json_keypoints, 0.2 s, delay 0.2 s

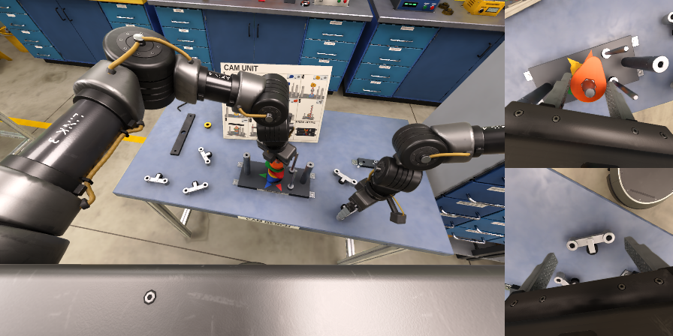R 357 -340 917, 0 0 -100, -46 89 0, 109. L 499 -87 982, 21 -18 -96, -65 -76 0, 55. Base. Head 0 57. Camera 119 0 1521, 54 0 -84, 0 -100 0
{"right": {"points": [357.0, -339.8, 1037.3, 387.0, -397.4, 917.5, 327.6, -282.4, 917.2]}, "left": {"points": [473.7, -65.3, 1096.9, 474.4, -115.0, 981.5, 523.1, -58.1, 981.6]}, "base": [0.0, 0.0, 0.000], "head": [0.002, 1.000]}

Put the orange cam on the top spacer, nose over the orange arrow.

{"right": {"points": [357.2, -339.0, 1033.0, 387.2, -396.6, 913.1, 327.7, -281.6, 912.9]}, "left": {"points": [473.6, -65.4, 1096.1, 478.7, -110.5, 980.7, 519.0, -62.5, 980.8]}, "base": [-0.1, 0.0, 0.000]}
